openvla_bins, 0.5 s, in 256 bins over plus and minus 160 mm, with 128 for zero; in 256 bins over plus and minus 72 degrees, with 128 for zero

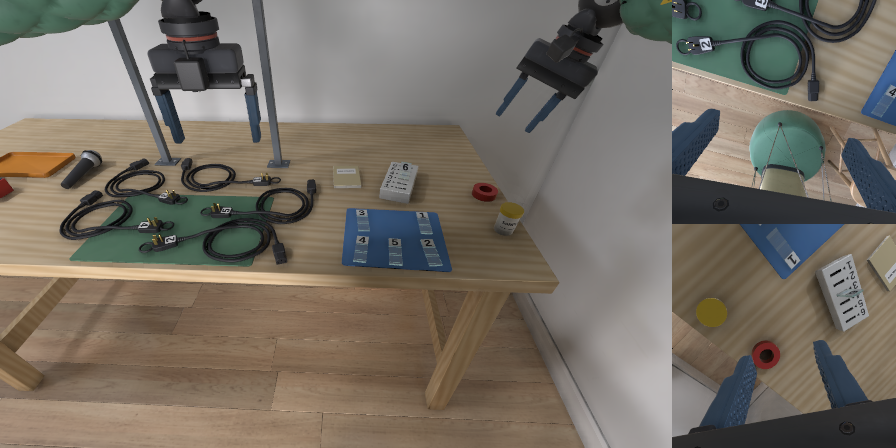R 351 -207 611, -29 64 71, -81 -57 18, 52. L -186 -141 492, 0 77 64, 100 -2 3, 110. Camera 473, 0 -77 -64

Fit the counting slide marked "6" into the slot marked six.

98 133 153 132 150 187 121 128 128 128 128 128 128 255
